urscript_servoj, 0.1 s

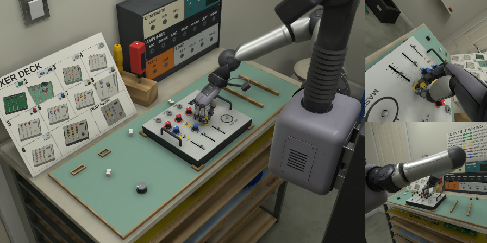R joints 129 68 33 118 -57 -36 -48, 415 -155 65, 0 2 -100, 34 94 2, 8, tips 13 27 105, 20 47 106, 6 50 106, -9 37 47. Torso joints 728. Base. Camera -123 820 970, 42 -65 -64, -84 -54 0
servoj([2.2557, 1.1884, 0.5733, 2.0654, -0.9874, -0.6201, -0.8322])
rq_move(228)
set_thumb([0.013, 0.027, 0.105])
set_index([0.020, 0.047, 0.106])
set_middle([0.006, 0.050, 0.106])
set_ring([-0.009, 0.037, 0.047])
set_torso([0.728])
set_base([0.000, 0.000, 0.0000])

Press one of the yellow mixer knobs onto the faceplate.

servoj([2.3346, 1.2052, 0.5608, 2.0715, -1.0040, -0.6785, -0.7822])
rq_move(219)
set_thumb([0.013, 0.025, 0.105])
set_index([0.019, 0.049, 0.106])
set_middle([0.006, 0.052, 0.106])
set_ring([-0.009, 0.036, 0.047])
set_base([0.000, 0.000, 0.0001])
